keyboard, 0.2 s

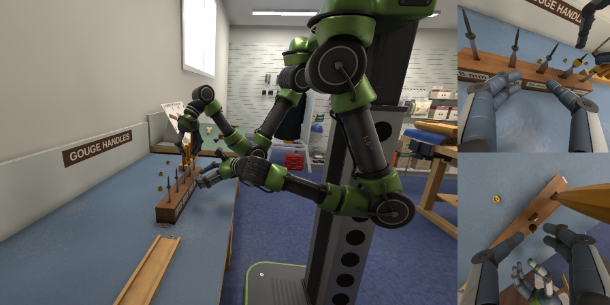R -150 247 843, 1 100 1, 72 -1 69, 30, tips 0 -24 145, 12 23 146, -12 23 146. L -88 301 724, -87 42 27, 17 -25 95, 39, tips 0 29 146, 12 -28 146, -12 -28 146. Base. Camera 1185, 1 28 96, 100 -4 0

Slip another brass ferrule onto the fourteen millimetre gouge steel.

R> d28 r6 w19 k1 e1 j1 z9 L> a22 r29 w15 k1 e2 l3 x1
